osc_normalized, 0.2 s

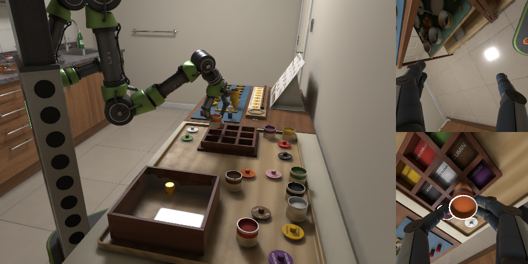R 455 -320 115, 0 0 -100, -100 -3 0, 42, tips 0 -29 145, 12 31 146, -12 30 146. L 308 218 56, 57 0 -82, -82 0 -57, 126, tips 0 75 145, 12 -74 147, -12 -74 147. Base. Camera -215 -1165 510, 52 76 -40, 82 -57 1

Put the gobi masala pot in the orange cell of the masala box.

[-0.004, 0.001, -0.081, 0.000, 0.000, 0.000, 0.57, 0.000, 0.000, 0.000, 0.000, 0.000, 0.000, 0.000, 0.000, 0.000, 0.000, 0.000, 0.000, 0.000, 0.000, 0.000, -1.00, 0.000, 0.000, 0.000, 0.000, 0.000, 0.000, 0.000, 0.000, 0.000, 0.000, 0.000, 0.000]
